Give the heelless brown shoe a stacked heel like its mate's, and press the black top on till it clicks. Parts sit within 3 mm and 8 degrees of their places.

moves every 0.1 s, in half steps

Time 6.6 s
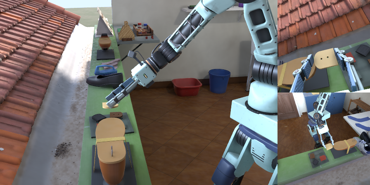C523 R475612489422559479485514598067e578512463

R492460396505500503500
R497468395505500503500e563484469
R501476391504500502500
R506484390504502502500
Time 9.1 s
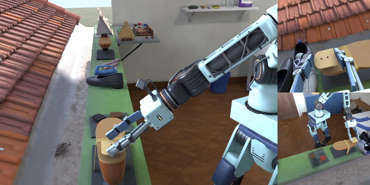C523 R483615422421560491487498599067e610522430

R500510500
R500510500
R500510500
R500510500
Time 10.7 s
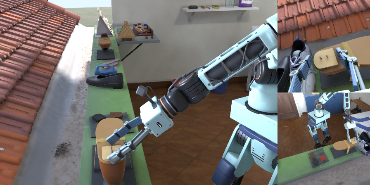C523 R483620422421561491487498599078e609525426

R490454516500500500503
R474446543498498501500
R459452572500498503500
R455460589498498504500
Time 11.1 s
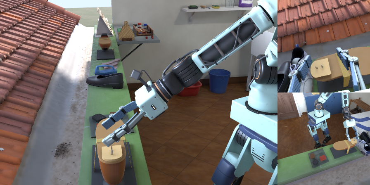C523 R478609431420560490486498599081e606517436

R454470594498498504500
R458480599498498504500
R464490602
R469498605498498501500
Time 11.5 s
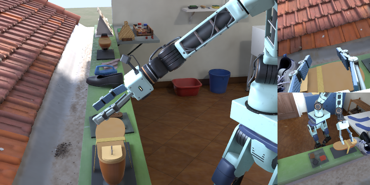C523 R469605452419558488485498599081e595513446

R476506605498496501500
R480514606
R486522607502498499500
R493528603500498497500
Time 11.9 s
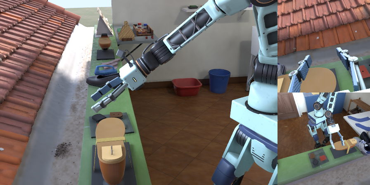C523 R465607475419558486482499598081e583514453

R499538601
R503548595500498497500
R507562591500498497500
R509572582500498497500
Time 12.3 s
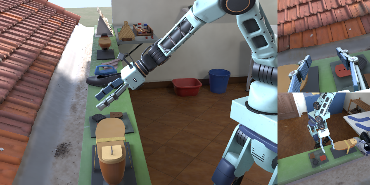C523 R465618496421559485481500598081e568520459

R510582567
R508592549
R505586533499500498500
R503560516
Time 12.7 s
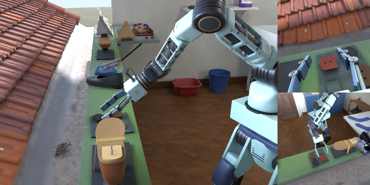C523 R467636508422560483480500598081e552534463

R502532506
R502512499
R500502500502500499500
hold
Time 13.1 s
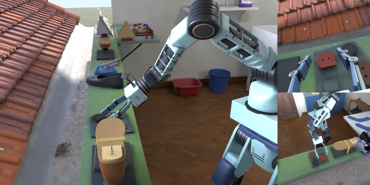C523 R467641509422560484480500598081e550538463

R500498500
hold
R500502500500500500492
R496510498
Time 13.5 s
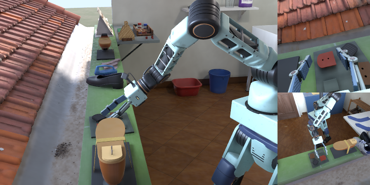C523 R467641509422560484480500598075e550537463

R490518498
R490524498
R493526498
R496522498
